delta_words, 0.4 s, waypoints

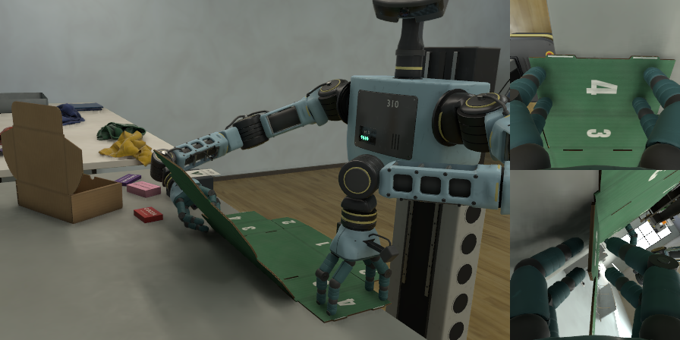R -103 386 1058, 61 43 -67, 76 -55 34, 22, tips 19 -19 131, 19 19 131, -19 19 131, -19 -19 131. L 182 414 755, -1 100 0, -89 -1 -46, 98, tips 19 57 131, 19 -57 131, -19 -57 131, -19 52 132. Base. Camera 1210, 1 24 97, 100 -2 0

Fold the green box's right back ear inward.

R right 18 up 11 away 18 tipaway 20 cw 23 tipleft 5 close 1t500500500i500500500m500500500r500500500 L down 8 tipaway 0 open 1t500500500i500499500m500500501r500505500 B500500500
